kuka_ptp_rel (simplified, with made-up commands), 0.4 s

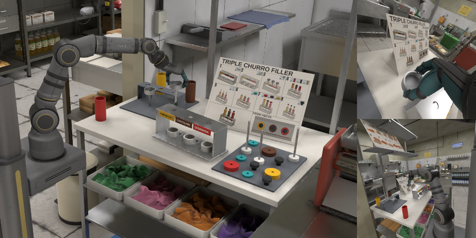R joints 34 15 2 81 -10 43 47, 525 -282 199, 33 14 -93, 40 -92 0, 48, tips 13 8 105, 18 68 106, 3 69 105. Torso joints 462. Base. Camera -1011 -1387 890, 74 53 -41, 59 -81 3

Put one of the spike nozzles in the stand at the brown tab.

PTP_REL {A1 10.95, A2 3.68, A3 -0.76, A4 -10.31, A5 10.41, A6 6.96, A7 -16.09}
GRIP(33.3)
